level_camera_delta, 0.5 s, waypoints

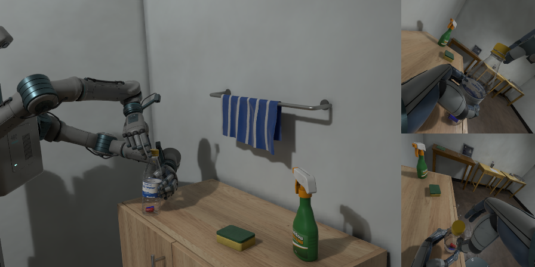R -188 348 1374, 25 97 0, -2 1 -100, 48, tips 15 14 122, 24 77 123, 6 77 123, -9 31 79, -18 32 70. L -183 469 1380, -64 23 -74, -76 0 65, 56, tips 15 -15 122, 21 -88 123, 4 -83 123, -13 -83 120, -28 -84 106. Camera 561, -1 21 98, 100 5 0

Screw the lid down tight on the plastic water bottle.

R501501501500500500499t500501500i500501500m500502500r500500500l501500501 L500501501500500498484t497474494i500503500m501519496r500503500l500500500
